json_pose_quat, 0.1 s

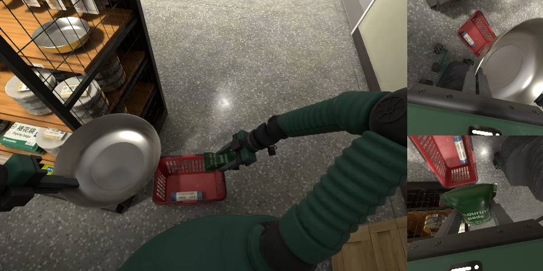R 376 -199 681, 16 58 -80, -97 26 0, 57. L 359 225 892, 14 -39 -91, 29 -86 41, 3. Base. Head -20 57. Camera 98 -29 1367, 50 -18 -84, -34 -94 0
{"right": {"position": [0.376, -0.199, 0.681], "rotation": [0.254, -0.577, 0.752, 0.192], "gripper": 0.057}, "left": {"position": [0.359, 0.225, 0.892], "rotation": [0.207, 0.965, 0.158, 0.040], "gripper": 0.003}, "base": [0.000, 0.000, 0.000], "head": [-0.350, 1.001]}

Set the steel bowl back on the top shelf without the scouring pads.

{"right": {"position": [0.376, -0.199, 0.682], "rotation": [0.254, -0.577, 0.752, 0.191], "gripper": 0.056}, "left": {"position": [0.359, 0.225, 0.893], "rotation": [0.211, 0.964, 0.158, 0.042], "gripper": 0.000}, "base": [-0.005, 0.056, -0.026]}
